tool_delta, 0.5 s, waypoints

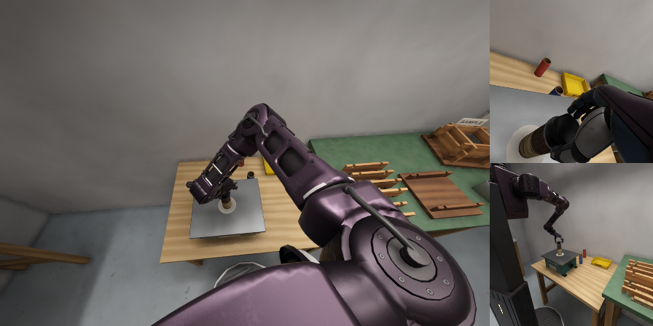R -84 624 316, 0 100 0, 54 0 84, 50, tips 13 8 105, 17 71 106, 3 70 106, -10 71 102, -23 73 92. Base. Head -25 53. Camera 932, 0 80 60, 100 0 0

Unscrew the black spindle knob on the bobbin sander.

R500499499500500515500t500500500i500500500m500500500l500500500 B500499500
